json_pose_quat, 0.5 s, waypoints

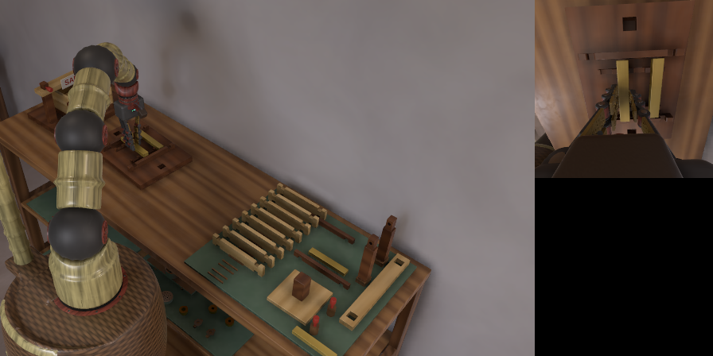R 580 493 869, 0 0 -100, 100 -7 0, 21. Base. Camera -428 -868 2161, 60 45 -66, 64 -77 5
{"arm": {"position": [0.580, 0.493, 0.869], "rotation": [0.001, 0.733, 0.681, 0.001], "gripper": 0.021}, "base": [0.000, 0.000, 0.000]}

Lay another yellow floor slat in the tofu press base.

{"arm": {"position": [0.580, 0.493, 0.859], "gripper": 0.011}}
